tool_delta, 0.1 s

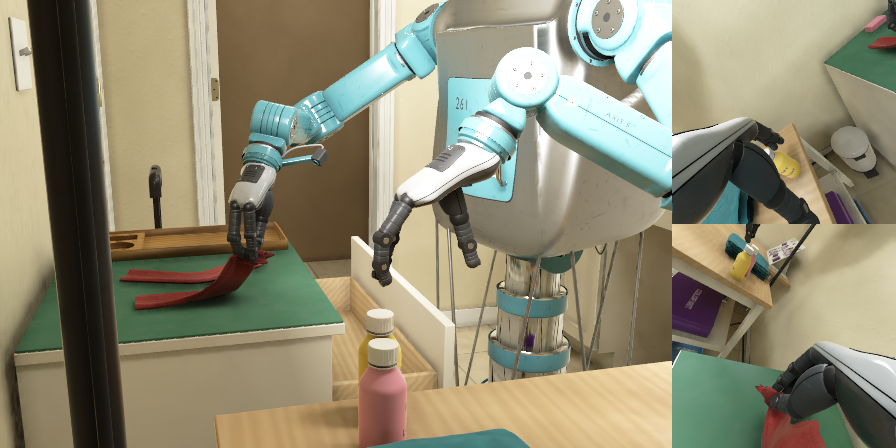R -135 291 1054, -3 100 -3, -37 -4 -93, 0, tips 14 37 124, 21 52 126, 4 53 124. L 102 222 745, 0 100 0, 92 0 40, 96, tips 15 12 123, 21 -106 124, 4 -106 125. Base. Camera 1185, 0 23 97, 100 1 0

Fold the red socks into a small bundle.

R472503452495497507499t501501500i500498500m500499500 L500500500
